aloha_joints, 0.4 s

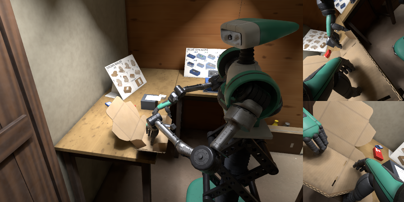R joints 13 47 -35 122 22 -65 52, 432 -151 836, 0 17 -99, 100 2 0, 88, tips 15 -5 124, 21 98 126, 4 98 126, -12 98 122, -27 98 106. L joints 37 34 -50 99 62 -63 -47, 456 47 820, 19 6 -98, -7 100 5, 54, tips 15 -12 125, 20 -79 125, 4 -82 125, -12 -82 122, -27 -85 109. Torso joints 292. Base. Camera 262 979 1572, 18 -87 -46, -98 -20 -1
[0.649, 0.587, -0.881, 1.727, 1.077, -1.101, -0.820, 0.56, 0.015, -0.012, 0.125, 0.020, -0.079, 0.125, 0.004, -0.082, 0.125, -0.012, -0.082, 0.122, -0.027, -0.085, 0.109, 0.233, 0.825, -0.605, 2.132, 0.390, -1.131, 0.910, 0.92, 0.015, -0.005, 0.124, 0.021, 0.098, 0.126, 0.004, 0.098, 0.126, -0.012, 0.098, 0.122, -0.027, 0.098, 0.106, 0.292, 0.000, 0.000, 0.000]

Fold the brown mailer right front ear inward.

[0.650, 0.582, -0.892, 1.712, 1.060, -1.104, -0.816, 0.59, 0.015, -0.012, 0.124, 0.023, -0.086, 0.126, 0.004, -0.082, 0.125, -0.012, -0.082, 0.122, -0.027, -0.085, 0.109, 0.354, 0.626, -0.704, 2.030, 0.289, -1.227, 0.908, 0.91, 0.015, -0.003, 0.124, 0.021, 0.098, 0.125, 0.004, 0.097, 0.126, -0.012, 0.098, 0.122, -0.027, 0.098, 0.106, 0.291, 0.000, 0.000, 0.000]
